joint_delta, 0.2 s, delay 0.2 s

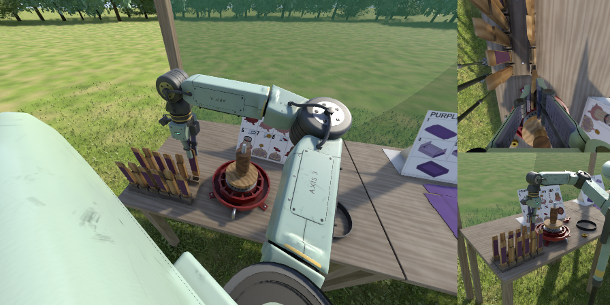R joints -7 109 -81 103 -69 94 0, 453 419 954, 0 0 -100, 93 38 0, 7. Torso joints 619. Base. Camera 220 51 1352, 56 45 -69, 62 -78 0

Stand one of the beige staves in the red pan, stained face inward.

R595546554472557546558493
